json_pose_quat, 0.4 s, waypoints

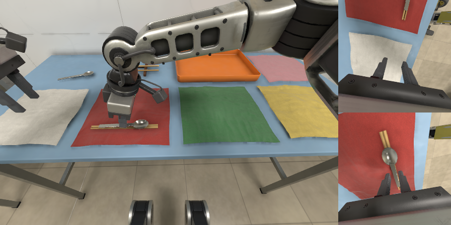R 356 133 42, -1 25 -97, -100 -2 0, 22. L 358 366 116, 0 0 -100, -100 0 0, 40. Base. Head 0 49. Camera 118 0 344, 66 0 -75, 0 -100 0
{"right": {"position": [0.356, 0.133, 0.042], "rotation": [0.089, -0.708, 0.694, 0.092], "gripper": 0.022}, "left": {"position": [0.358, 0.366, 0.116], "rotation": [0.001, 0.707, -0.708, -0.001], "gripper": 0.040}, "base": [0.000, 0.000, 0.000], "head": [0.000, 0.849]}

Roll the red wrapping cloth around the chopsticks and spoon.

{"right": {"position": [0.341, 0.094, 0.052], "rotation": [0.048, -0.713, 0.698, 0.050]}, "left": {"position": [0.336, 0.325, 0.090], "rotation": [0.000, 0.711, -0.703, -0.001], "gripper": 0.030}, "head": [-0.001, 0.850]}
